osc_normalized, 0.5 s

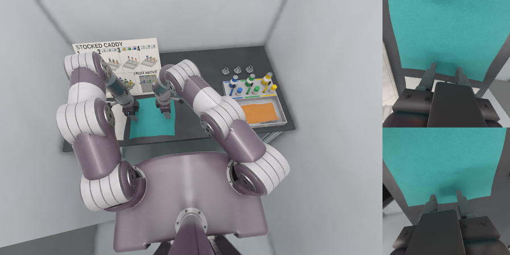R 470 81 37, 0 0 -100, 100 0 0, 49. L 473 262 37, 0 -1 -100, -100 0 0, 49. Base. Head -6 66. Camera 3 -4 854, 40 -4 -91, -10 -100 0

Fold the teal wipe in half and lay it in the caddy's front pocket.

[0.005, 0.001, -0.125, 0.000, 0.000, 0.000, -0.05, -0.006, -0.002, -0.123, 0.012, 0.000, -0.014, -0.05, 0.000, 0.000, 0.000, 0.000, 0.000]
